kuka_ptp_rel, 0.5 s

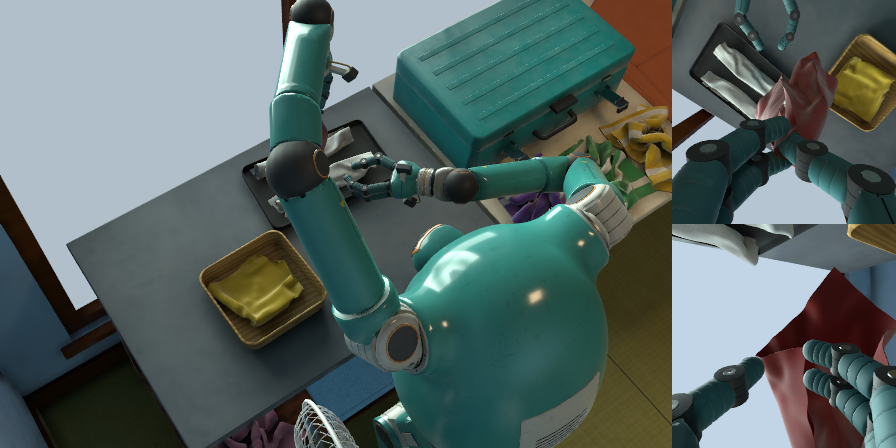R joints 41 43 -50 134 0 -50 -37, 448 8 985, 73 64 -24, -65 76 1, 27, tips 0 -23 145, 12 21 146, -12 21 147. L joints 152 44 -126 72 -31 85 162, 485 88 1236, 4 -5 -100, -56 83 -6, 0, tips 0 5 144, 12 -4 148, -12 0 145. Torso joints 475. Base. Camera -393 620 2466, 43 -29 -85, -53 -85 2

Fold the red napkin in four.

R: PTP_REL {A1 -3.06, A2 -9.80, A3 -1.18, A4 -7.80, A5 -11.75, A6 -0.44, A7 1.02}
R: GRIP(28.2)
